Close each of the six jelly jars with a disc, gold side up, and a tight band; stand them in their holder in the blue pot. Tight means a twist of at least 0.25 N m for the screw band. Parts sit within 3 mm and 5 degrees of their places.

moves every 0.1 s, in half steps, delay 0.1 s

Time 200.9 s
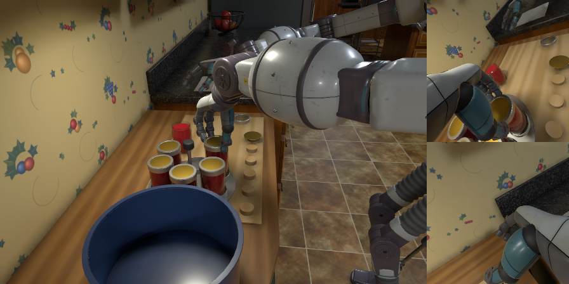C530 R478606547439559447434500575078t522509653i530607655m506607655e627568615 L498605431498600502557502418058t521482653i534403655m509405654e583532321

L502518498
hold
hold
hold
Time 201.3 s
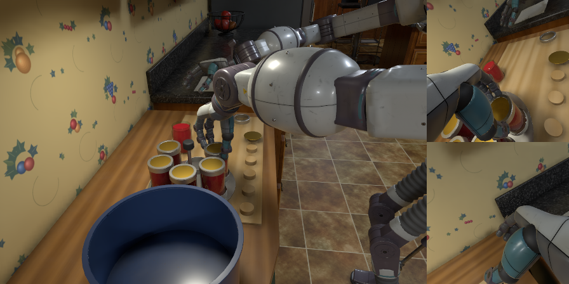C530 R477606547439559447434500575078t522509653i530607655m506607655e627568615 L498609431498600502557503418058t522482653i534403655m509405654e583533321

hold
hold
L500498500
L500500500
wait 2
L500502500500502500500t501484498i499508499m500507499
L500502500500504500500t499500500i500501500m500501500
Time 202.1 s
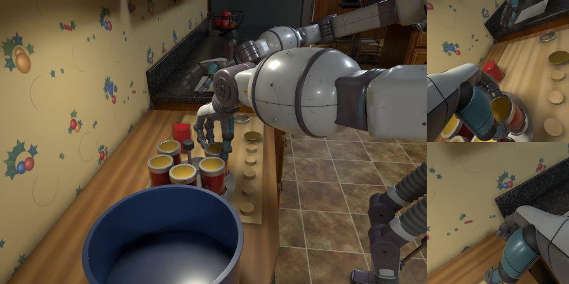C530 R478606547439559447434500575078t522509653i530607655m506607655e627568615 L498609431498600502557503418058t522483653i534403655m509405654e583533321

L500502500500506500500t500501500i500499500m500499500
L498500500
L500490500t500499500i500499500m500499500
L500476500500502500500t499500500i500499500m500499500
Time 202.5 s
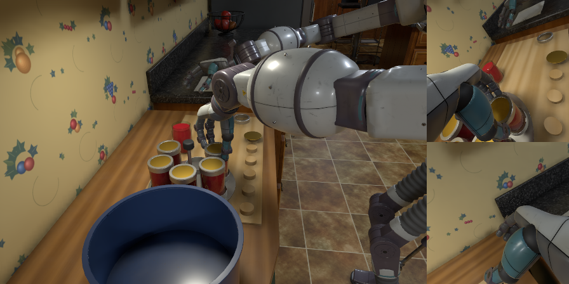C530 R478606547439559447434500575078t522509653i530607655m506607655e627568615 L498609431498600502555503416062t522485653i534402655m509404654e583533321

L500466500t500504500i500495500m500494500
L502462502500500500500t500507500i500492500m500491500
L510462516500494500500i499492500m500491500
L519464534500488500500t500503500i499496500
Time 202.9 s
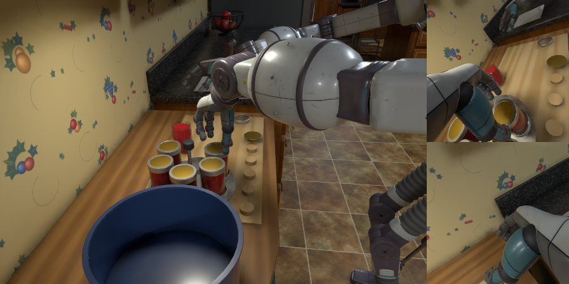C530 R478606547439559447434500575078t522509653i530607655m506607655e627568615 L498603432497600502555503416074t522490653i534395655m509396654e583532321

L534480562498480500500
L548502587498472498500
L555524598500468498500e452526533
R500500502 L555538598500468500500e445532539
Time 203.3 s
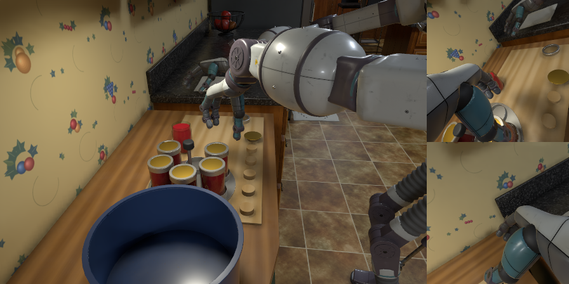C530 R478606547439559447434500575078t522509653i530607655m506607655e627568615 L506600445498600501567502426079t522492653i533393655m509393654e580534323

L553546594500470500500
L553550594500470500500
L554552592500470500500
L553552594500470500500
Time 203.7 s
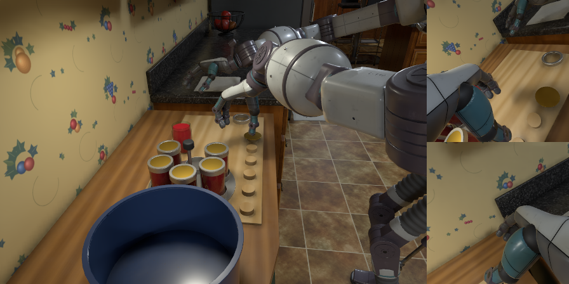C530 R478606547439559447434500575078t522509653i530607655m506607655e627568615 L517609464498600501582502443079t522492653i533393655m509393654e567542334

L552550592500470500500e430572594
L550548587500472500500t500499500e435570599
L541540572500476500500e451560589
L530530554500482500500
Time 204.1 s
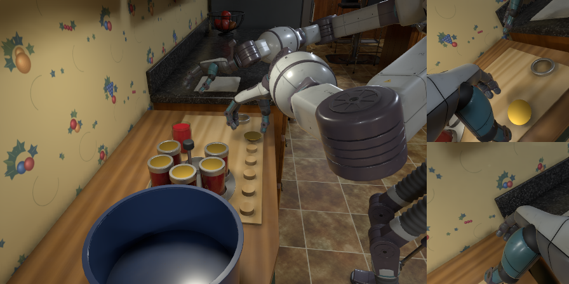C530 R478606547439559447434500575078t522509653i530607655m506607655e627568615 L528619482498600502592502461078t522491653i533393655m509393654e554557352

L516516527
hold
hold
L500500500
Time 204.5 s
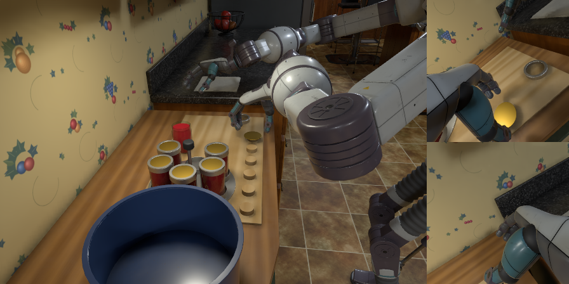C530 R478606547439559447434500575078t522509653i530607655m506607655e627568615 L530622487498600501594502466078t522491653i533393655m509393654e550563361

L500506500t500499500i500501500m500502500
L502532500t500495500i500505500m500505500
L502554500t500492500i500508500m500508500
L502544500500502500500t500490500i500510500m500510500
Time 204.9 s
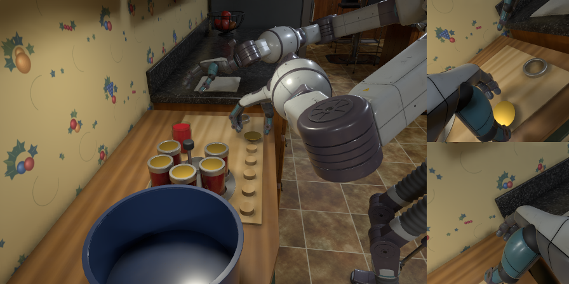C530 R478606547439559447434500575078t522509653i530607655m506607655e627568615 L531626487498600501594502466072t522488653i533396655m509396654e550564361

L500516500t500496500i500505500m500505500
Lt500497500i500505500m500505500
L500500500500498500500t500501500i500501500m500501500
hold
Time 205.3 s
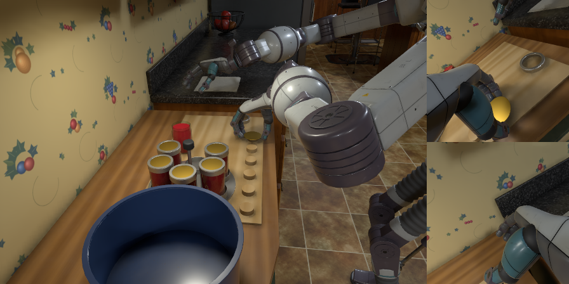C530 R478606547439559447434500575078t522509653i530607655m506607655e627568615 L531630487498600501594502465058t522482654i533404655m509404655e551567361

Lm500499500
Lt500499500i500501500m500501500
hold
L500494500
L494472499t500498500e492482499
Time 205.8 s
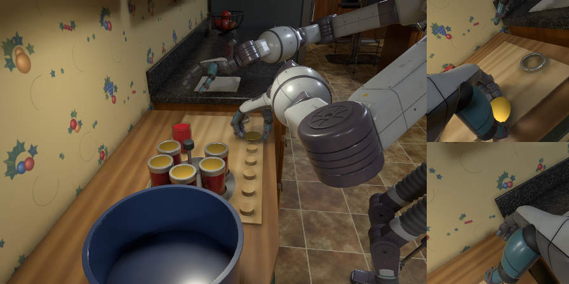C530 R478606547439559447434500575078t522509653i530607655m506607655e627568615 L531630487498600501594502466059t522483654i533404655m509404655e551567361

L485444495e491468494
L457428489500504500500i500501500e494456485
L430424482500506500500e498448477
L410428479500508500500
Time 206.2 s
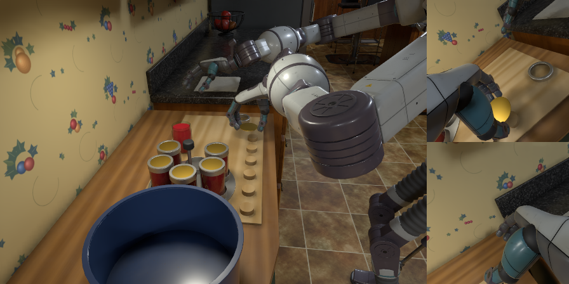C530 R478605547439559447434500575078t522509653i530607655m506607655e627568615 L525619486498600501593502464058t522483654i533405655m509404655e550561360

L402432478500508500500
L398442477500508500500
L395452474500508500500
L389466471500508500500e499472492
